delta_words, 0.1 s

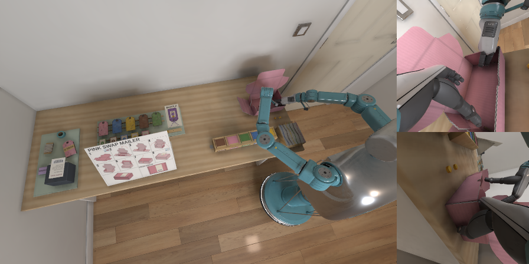R 626 1135 767, -13 85 51, -98 -4 -18, 6, tips 11 43 123, 19 61 122, 4 65 124. L 476 1064 730, -2 100 1, -50 -1 -87, 90, tips 15 7 124, 21 -97 126, 4 -99 126. Base. Camera 1151, 2 91 41, 100 -2 0

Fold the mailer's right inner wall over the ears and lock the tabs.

R right 3 down 22 away 1 tipnear 1 tipright 2 close 6t505508497i501503502m500501500 L left 11 down 4 away 5 tipaway 2 cw 4 tipleft 2 close 19t500491501i500511500m500511500 B500500500
